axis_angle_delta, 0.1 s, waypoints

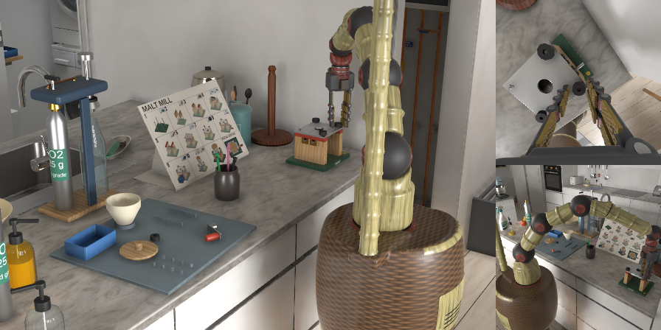R 500 -558 144, 0 0 -100, -58 -82 0, 35. Base. Camera -794 1714 990, 56 -75 -36, -80 -60 0

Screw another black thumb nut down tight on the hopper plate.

position: 0.0 0.0 0.0; rotation: 0.07 0.05 1.00 0.4; gripper: 3.5
base: 0.0 0.0 0.0
